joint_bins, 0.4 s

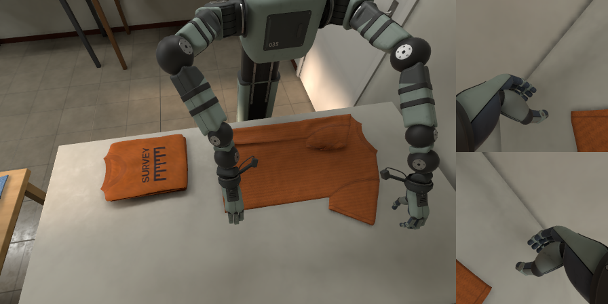R joints 110 33 32 90 22 15 -33, 603 -254 937, 1 1 -100, 100 -2 1, 41, tips 13 13 105, 17 66 106, 3 66 105, -10 66 102. L joints 96 15 29 46 17 -13 -32, 709 246 932, -1 -1 -100, -100 1 1, 41, tips 13 -13 105, 18 -67 106, 3 -67 105, -11 -66 102. Torso joints 825. Base. Camera 862 -318 1701, -53 8 -84, 17 98 -2

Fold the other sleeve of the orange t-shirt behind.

119 131 124 134 118 141 126 103 128 127 127 128 127 128 128 126 128 128 128 128 120 129 128 131 123 138 129 104 128 128 128 128 129 128 128 131 128 128 128 128 128 128 128 128
